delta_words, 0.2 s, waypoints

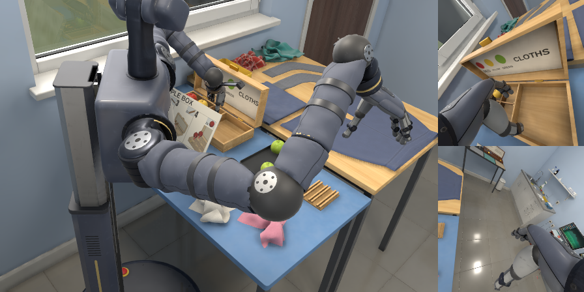R 380 525 777, 0 100 0, 100 0 9, 96, tips 15 -12 123, 21 106 124, 4 106 125, -13 107 122, -28 104 102. L 63 930 1496, 0 100 1, -16 1 -99, 67, tips 15 -6 124, 24 -88 125, 6 -88 126, -10 -40 66, -21 -39 59. Base. Camera 1061, 4 60 80, 100 -7 0

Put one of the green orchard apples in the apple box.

R near 1 L right 64 down 2 near 63 tipnear 1 open 1t500499500i500500500m500501500r500500500l500500500 B500500500
